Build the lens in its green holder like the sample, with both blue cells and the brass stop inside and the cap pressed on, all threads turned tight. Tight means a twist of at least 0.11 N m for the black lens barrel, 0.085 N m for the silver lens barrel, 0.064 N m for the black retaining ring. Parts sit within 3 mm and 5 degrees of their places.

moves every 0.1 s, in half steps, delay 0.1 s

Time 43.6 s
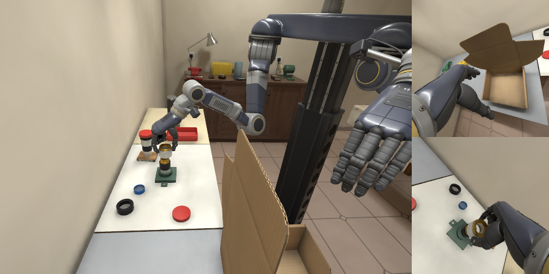C529 R468607416500600500407500463028t515514625i515572625m506544563r490542556l478542551e553593455 L568551323500600500578500562096t515512623i521394624m504394625r487393622l472396602e650548337

R495514498501500497500
R499520503
R502520504
R502514504
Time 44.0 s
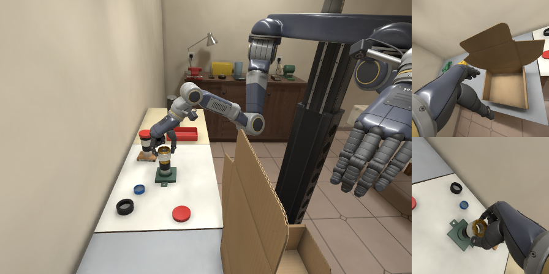C529 R468610416502600501407502463028t515514625i515572625m506544563r490542556l478542551e553594456 L568551323500600500578500562096t515512623i521394624m504394625r487393622l472396602e650548337

R501508502
R501506502500508500500
R500504504500544500500
R500502504500584500500
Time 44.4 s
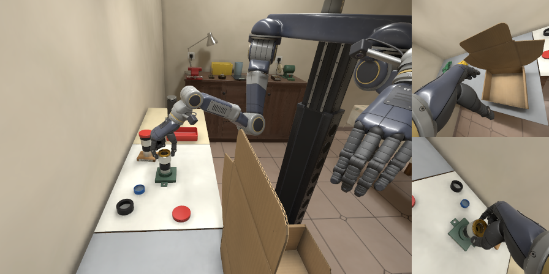C529 R468612416502600501406502465028t515515625i515572625m506544563r490542556l478542551e553594456 L568551323500600500578500562096t515512623i521394624m504394625r487393622l472396602e650548337

R500502504500600500500e508470444
R501502506500596500500
R502500504500560500500
hold
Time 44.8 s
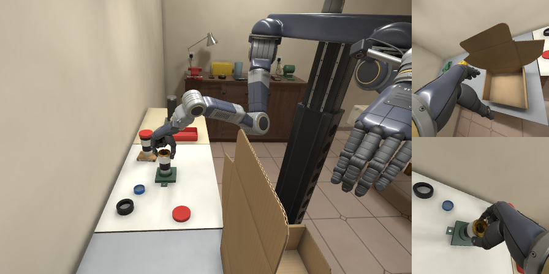C529 R467612416502600499405502532028t514515625i515572625m506544563r490542556l478542551e555589446 L568551323500600500578500562096t515512623i521394624m504394625r487393622l472396602e650548337

R502500504500504500500
hold
hold
R501502502t502509499i501491499m500501500r500501500
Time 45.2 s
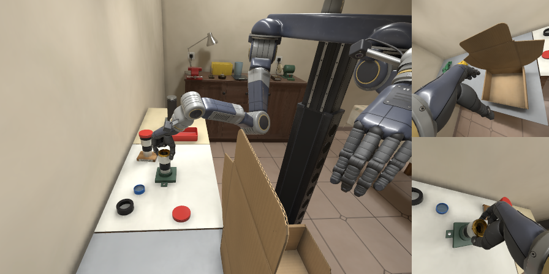C529 R468612416502600499409502541028t514515625i515572625m506544563r490542556l478542551e554588445 L568551323500600500578500562096t515512623i521394624m504394625r487393622l472396602e650548337

R501502502499496498500t500503500i500497500m500501500
R499500503499476498500t500499500i500501500m500499500r500499500
R498502501500456500500t500497500i500502500m500499500r500499500
R492502491499454503500t500497500i501503500
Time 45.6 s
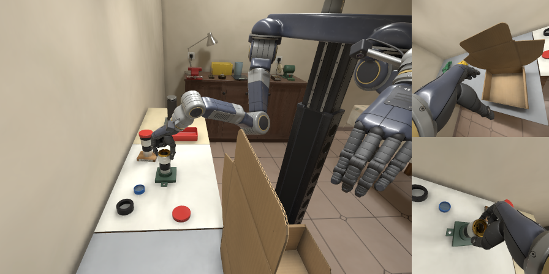C529 R468612416502600500404503529030t514514625i515574626m506544563r490542556l478542551e555589446 L568551323500600500578500562096t515512623i521394624m504394625r487393622l472396602e650548337

R485498480498458505500t500496500i500504500
R481496476499462503500t500489500i500513500m500499505r500499502l500498504
R480498474499466503500t501481499i500520500m500500506r500499506l500499503
R478496484498480501500t501482498i500517500m500500506r500499505l501498506
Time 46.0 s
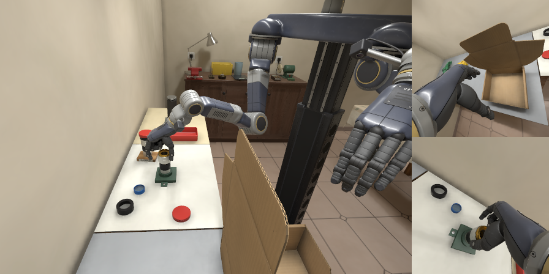C529 R464612411501600500400500498045t514503625i515584626m506543566r490541557l478540553e553590449 L568551323500600500578500562096t515512623i521394624m504394625r487393622l472396602e650548337

R476492495t501493499m500500506l501499504
R473494503t500503500m500500505r500500502l500500503
R473498508t500506501r500500502l500500502
R469500509t499506501m500500502r500500502l500500502
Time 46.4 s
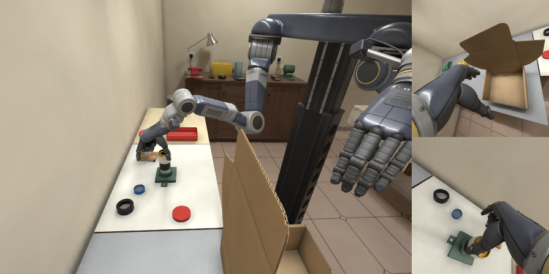C529 R458612409501600499400500492065t518491623i515597626m506543573r490540562l478540557e549588447 L568551323500600500578500562096t515512623i521394624m504394625r487393622l472396602e650548337

R467500514t496507502r500500502
R469500524t493507501r500500502
R478502534t490506501r500500502
R491504543t486504500
